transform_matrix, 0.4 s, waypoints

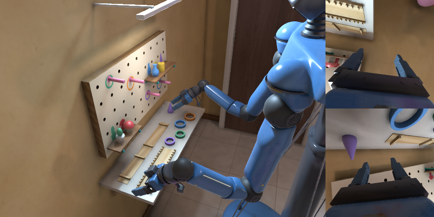R 656 -279 106, 73 39 -56, -47 88 1, 62. L 516 398 178, 76 -1 -64, 1 100 0, 90. Base. Camera 143 951 949, 36 -76 -54, -91 -41 -5
right matrix: -0.500 -0.466 0.730 0.656 -0.255 0.885 0.390 -0.279 -0.827 0.009 -0.561 0.106; gripper: 0.062
left matrix: -0.644 0.007 0.765 0.516 0.005 1.000 -0.005 0.398 -0.765 0.000 -0.644 0.178; gripper: 0.090
base: 0.000 0.000 0.000

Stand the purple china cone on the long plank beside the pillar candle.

right matrix: -0.477 -0.497 0.725 0.667 -0.269 0.868 0.418 -0.366 -0.837 0.004 -0.547 0.066
left matrix: -0.644 0.006 0.765 0.516 0.005 1.000 -0.004 0.398 -0.765 0.001 -0.644 0.178
